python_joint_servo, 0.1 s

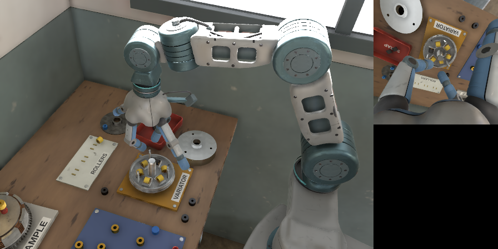R joints 76 -95 20 87 1 73 -58, 487 -24 142, 0 0 -100, 22 97 0, 21, tips 0 -20 158, 124 0 138, 0 20 158, -123 0 139. Torso joints 485. Camera 130 449 764, 34 -64 -69, -86 -52 5
arm.servo_j([1.319, -1.664, 0.349, 1.512, 0.011, 1.278, -1.010])
arm.gripper.move(0.021)
arm.move_thumb(0.000, -0.020, 0.158)
arm.move_index(0.124, 0.000, 0.138)
arm.move_middle(0.000, 0.020, 0.158)
arm.move_ring(-0.123, 0.000, 0.139)
torso.move(0.485)

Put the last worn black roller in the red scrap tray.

arm.servo_j([1.355, -1.665, 0.339, 1.569, 0.001, 1.233, -0.608])
